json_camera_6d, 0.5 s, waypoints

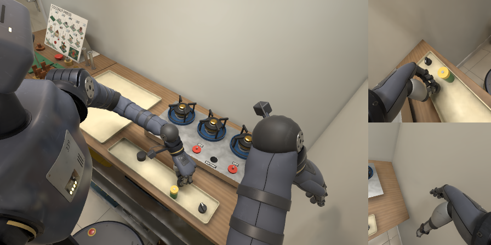R 230 153 499, -9 70 71, 99 2 11, 96, tips 15 -12 123, 21 106 124, 4 106 125, -13 107 122, -28 104 102. L -11 242 909, -8 70 71, -70 -55 46, 5, tips 16 -36 124, 24 -56 126, 6 -56 125, -10 -41 58, -21 -40 52. Base. Camera 871, 9 -70 -71
{"right": {"position": [0.230, 0.153, 0.499], "rotation": [-0.058, -0.711, 0.700, 0.994, 0.023, 0.105], "gripper": 0.096, "thumb": [0.015, -0.012, 0.123], "index": [0.021, 0.106, 0.124], "middle": [0.004, 0.106, 0.125], "ring": [-0.013, 0.107, 0.122], "little": [-0.028, 0.104, 0.102]}, "left": {"position": [-0.011, 0.242, 0.909], "rotation": [-0.712, 0.454, -0.536, -0.698, -0.548, 0.461], "gripper": 0.005, "thumb": [0.016, -0.036, 0.124], "index": [0.024, -0.056, 0.126], "middle": [0.006, -0.056, 0.125], "ring": [-0.010, -0.041, 0.058], "little": [-0.021, -0.040, 0.052]}, "base": [0.000, 0.000, 0.000]}

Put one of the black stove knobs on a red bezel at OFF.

{"right": {"position": [0.230, 0.153, 0.499], "rotation": [-0.058, -0.711, 0.700, 0.994, 0.023, 0.105], "gripper": 0.096, "thumb": [0.015, -0.012, 0.123], "index": [0.021, 0.106, 0.124], "middle": [0.004, 0.106, 0.125], "ring": [-0.013, 0.107, 0.122], "little": [-0.028, 0.104, 0.102]}, "left": {"position": [0.040, 0.125, 0.918], "rotation": [-0.615, 0.520, -0.593, -0.784, -0.484, 0.388], "gripper": 0.000, "thumb": [0.022, -0.080, 0.096], "index": [0.018, -0.031, 0.113], "middle": [0.005, -0.036, 0.111], "ring": [-0.011, -0.042, 0.056], "little": [-0.021, -0.042, 0.051]}, "base": [0.000, 0.000, 0.000]}
